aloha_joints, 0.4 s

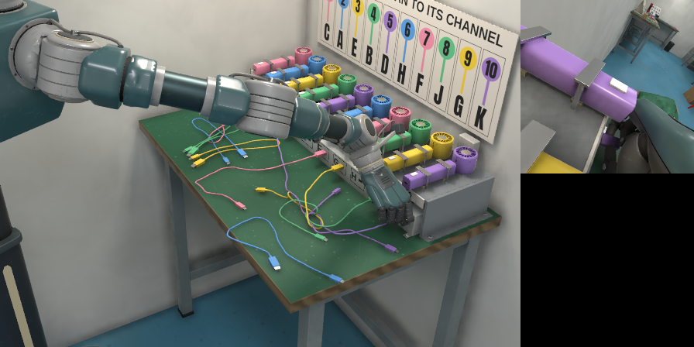R joints 70 48 -105 48 -122 70 -48, 572 -554 24, 17 -8 -98, -35 -94 2, 1, tips 11 36 105, 19 59 107, 7 45 62, -11 44 56, -22 42 51. Torso joints 759. Base. Camera -484 -1046 892, 64 54 -55, 65 -76 0
[1.225, 0.843, -1.828, 0.839, -2.128, 1.219, -0.840, 0.01, 0.011, 0.036, 0.105, 0.019, 0.059, 0.107, 0.007, 0.045, 0.062, -0.011, 0.044, 0.056, -0.022, 0.042, 0.051, 0.759, 0.000, 0.000, 0.000]

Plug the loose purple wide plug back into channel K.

[1.228, 0.825, -1.837, 0.826, -2.142, 1.231, -0.839, 0.00, 0.020, 0.054, 0.094, 0.022, 0.040, 0.096, 0.007, 0.045, 0.062, -0.011, 0.044, 0.056, -0.022, 0.042, 0.051, 0.759, 0.000, 0.000, 0.000]
